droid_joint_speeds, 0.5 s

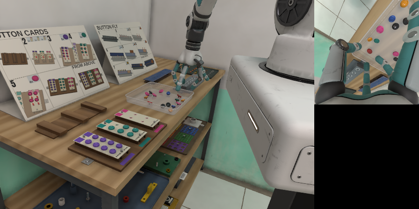R joints 72 46 96 3 36 -41, 242 -540 79, 4 -2 -100, 83 -55 4, 51, tips 0 -34 147, 112 -36 129, 20 27 147, -20 28 147, -111 -36 131. Torso joints 780. Base. Camera 264 410 393, 9 -91 -41, -99 -13 8

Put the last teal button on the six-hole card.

[-0.07, 0.04, -0.08, -0.21, 0.15, -0.44, 0.67, 0.000, 0.000, 0.000, 0.000, 0.000, 0.000, 0.000, 0.000, 0.000, 0.000, 0.000, 0.000, 0.000, 0.000, 0.000, 0.000, 0.000, 0.000, 0.000]
